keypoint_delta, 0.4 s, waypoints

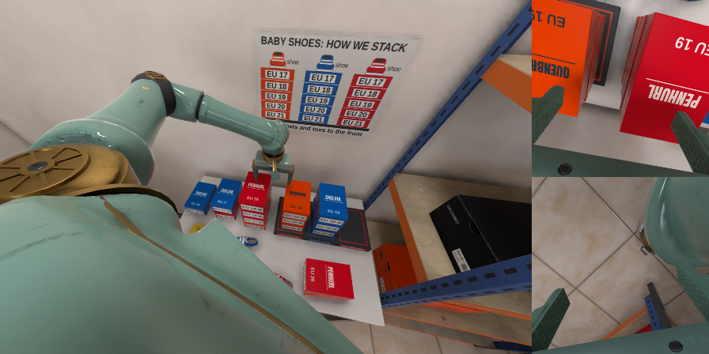R 233 946 -281, 0 100 0, -75 -1 66, 110. L 25 510 412, 2 100 5, -98 1 19, 110. Base. Head 41 50. Camera 1507, 0 77 64, 100 0 0

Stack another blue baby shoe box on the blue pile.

R500500500 L346501520503498517503500519
